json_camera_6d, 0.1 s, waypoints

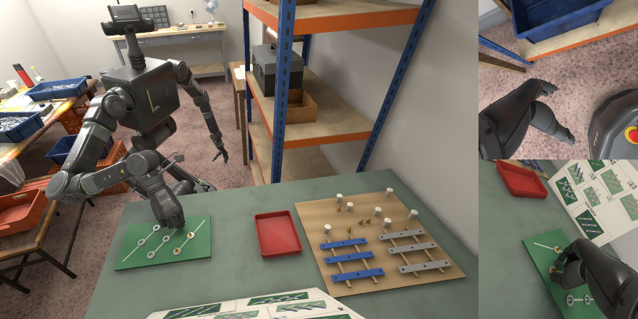R -197 202 705, 6 76 65, 60 49 -63, 8, tips 15 30 125, 15 63 126, 7 44 74, -10 40 66, -22 39 59. L -157 13 1743, -38 88 30, -80 -14 -58, 96, tips 15 12 123, 21 -106 124, 4 -106 125, -13 -107 122, -28 -104 102. Base. Camera 1472, -6 -76 -65
{"right": {"position": [-0.197, 0.202, 0.705], "rotation": [0.797, -0.427, 0.426, 0.600, 0.492, -0.630], "gripper": 0.008, "thumb": [0.015, 0.030, 0.125], "index": [0.015, 0.063, 0.126], "middle": [0.007, 0.044, 0.074], "ring": [-0.010, 0.040, 0.066], "little": [-0.022, 0.039, 0.059]}, "left": {"position": [-0.157, 0.013, 1.743], "rotation": [0.468, 0.459, -0.755, -0.800, -0.143, -0.582], "gripper": 0.096, "thumb": [0.015, 0.012, 0.123], "index": [0.021, -0.106, 0.124], "middle": [0.004, -0.106, 0.125], "ring": [-0.013, -0.107, 0.122], "little": [-0.028, -0.104, 0.102]}, "base": [0.000, 0.000, 0.000]}

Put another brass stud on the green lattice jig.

{"right": {"position": [-0.200, 0.170, 0.678], "rotation": [0.804, -0.422, 0.420, 0.592, 0.497, -0.634], "gripper": 0.009, "thumb": [0.015, 0.030, 0.125], "index": [0.015, 0.064, 0.126], "middle": [0.007, 0.044, 0.074], "ring": [-0.010, 0.040, 0.065], "little": [-0.022, 0.040, 0.058]}, "left": {"position": [-0.157, 0.013, 1.744], "rotation": [0.468, 0.459, -0.755, -0.800, -0.143, -0.582], "gripper": 0.096, "thumb": [0.015, 0.012, 0.123], "index": [0.021, -0.106, 0.124], "middle": [0.004, -0.106, 0.125], "ring": [-0.013, -0.107, 0.122], "little": [-0.028, -0.104, 0.102]}, "base": [0.000, 0.000, 0.000]}
